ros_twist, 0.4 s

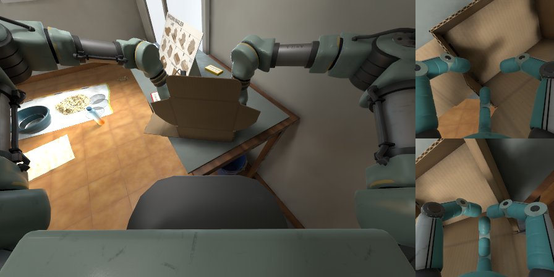R 491 -80 90, -3 13 -99, -91 -42 -3, 10, tips 0 -14 133, 10 6 131, -12 7 132. L 524 91 94, -3 -42 -91, -9 -90 42, 49, tips 0 32 133, 28 -15 133, -30 -17 133. Base. Head 0 54. Camera 93 2 495, 59 0 -81, 0 -100 0

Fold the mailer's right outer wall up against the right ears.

right_twist: {linear: {x: 0.020, y: 0.019, z: 0.076}, angular: {x: 0.02, y: -0.03, z: 0.01}}
right_gripper: {position: 0.039}
right_thumb: {thumb_x: 0.000, thumb_y: -0.012, thumb_z: 0.000}
right_index: {index_x: 0.018, index_y: 0.009, index_z: -0.003}
right_middle: {middle_x: -0.007, middle_y: 0.004, middle_z: 0.000}
left_twist: {linear: {x: 0.001, y: 0.000, z: -0.001}, angular: {x: 0.00, y: 0.00, z: 0.00}}
left_gripper: {position: 0.059}
left_thumb: {thumb_x: 0.000, thumb_y: 0.000, thumb_z: 0.000}
left_index: {index_x: -0.002, index_y: -0.005, index_z: 0.000}
left_middle: {middle_x: 0.007, middle_y: 0.002, middle_z: 0.000}
cmd_vel: {linear: {x: 0.000, y: 0.000}, angular: {z: 0.000}}
head: {pan: 0.00, tilt: 0.00}
